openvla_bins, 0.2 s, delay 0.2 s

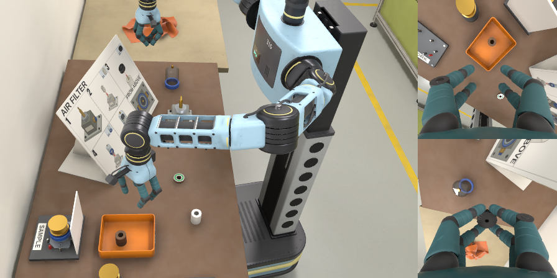R -220 -360 1585, -8 69 72, -94 19 -29, 5, tips 20 -10 128, 19 11 129, -19 9 128, -19 -11 129. L -180 138 1117, -11 71 69, -72 -54 44, 43, tips 19 30 131, 19 -29 131, -19 -29 131, -19 29 131. Base. Camera 1109, 8 -69 -72

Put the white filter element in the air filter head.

128 128 128 128 128 128 0 128 128 128 128 128 128 128 128 128 128 128 128 167 122 143 128 140 138 109 128 129 128 128 127 128 128 128 128 128 129 128 128 128 128
